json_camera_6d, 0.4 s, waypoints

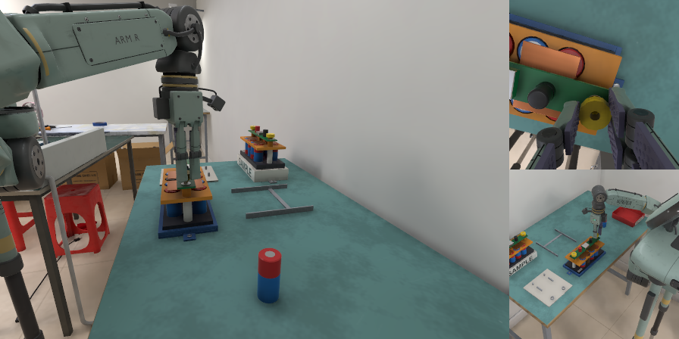R -137 -1 506, -2 96 29, 55 26 -80, 25. Camera 284, 2 -96 -29
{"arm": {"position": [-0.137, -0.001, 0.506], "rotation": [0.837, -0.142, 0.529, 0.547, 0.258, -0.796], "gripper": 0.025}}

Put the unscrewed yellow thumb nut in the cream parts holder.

{"arm": {"position": [-0.137, -0.014, 0.503], "rotation": [0.841, -0.140, 0.523, 0.541, 0.260, -0.800], "gripper": 0.020}}
